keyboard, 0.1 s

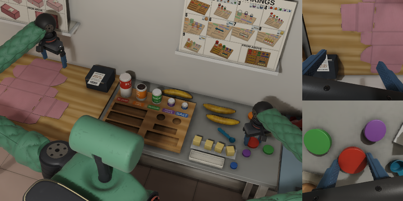R 475 1345 1003, 0 100 0, -97 0 -23, 58. L -446 1115 1298, 0 100 0, -85 0 52, 110. Camera 1359, 0 73 68, 100 -1 0

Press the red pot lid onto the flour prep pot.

R> d1 x10
